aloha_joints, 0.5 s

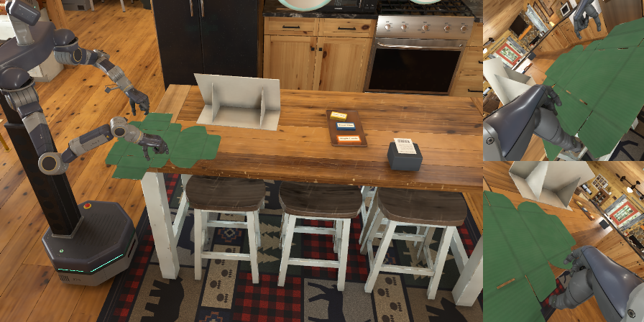R joints 42 47 -60 86 46 -66 -6, 591 -164 61, 10 4 -99, 87 49 11, 48, tips 15 3 125, 15 90 125, 6 43 74, -10 40 66, -22 39 60. L joints 82 59 -109 126 33 -52 30, 415 165 56, 14 -7 -99, -90 41 -16, 53, tips 15 8 124, 16 -75 108, 6 -44 74, -10 -40 67, -21 -39 60. Torso joints 657. Base. Camera 1146 -1553 1170, -10 78 -62, 99 11 -2
[1.424, 1.036, -1.899, 2.196, 0.582, -0.915, 0.529, 0.55, 0.015, 0.008, 0.124, 0.016, -0.075, 0.108, 0.006, -0.044, 0.074, -0.010, -0.040, 0.067, -0.021, -0.039, 0.060, 0.736, 0.823, -1.050, 1.507, 0.795, -1.144, -0.100, 0.50, 0.015, 0.003, 0.125, 0.015, 0.090, 0.125, 0.006, 0.043, 0.074, -0.010, 0.040, 0.066, -0.022, 0.039, 0.060, 0.657, 0.000, 0.000, 0.000]

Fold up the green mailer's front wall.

[1.413, 0.997, -2.068, 2.297, 0.491, -0.773, 0.440, 0.37, 0.015, -0.008, 0.118, 0.017, -0.070, 0.108, 0.006, -0.044, 0.075, -0.010, -0.041, 0.067, -0.021, -0.039, 0.060, 0.686, 0.875, -1.133, 1.626, 1.126, -1.348, -0.452, 0.51, 0.015, 0.003, 0.124, 0.015, 0.091, 0.125, 0.006, 0.043, 0.075, -0.010, 0.040, 0.065, -0.021, 0.039, 0.060, 0.656, 0.000, 0.000, 0.000]
